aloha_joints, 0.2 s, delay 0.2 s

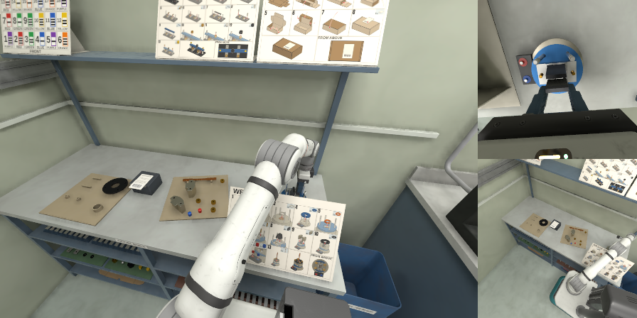R joints 112 55 63 -1 62 69, -201 -644 137, -1 1 -100, 0 -100 -1, 40. Torso joints 592. Base. Head -77 36. Camera -58 64 780, 18 -79 -59, -98 -22 0
[1.951, 0.961, 1.096, -0.017, 1.085, 1.198, 0.36, 0.592, 0.000, 0.000, 0.000, -1.350, 0.625]

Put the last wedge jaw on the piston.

[1.948, 0.980, 1.110, -0.021, 1.050, 1.205, 0.28, 0.593, 0.000, 0.000, 0.000, -1.350, 0.625]
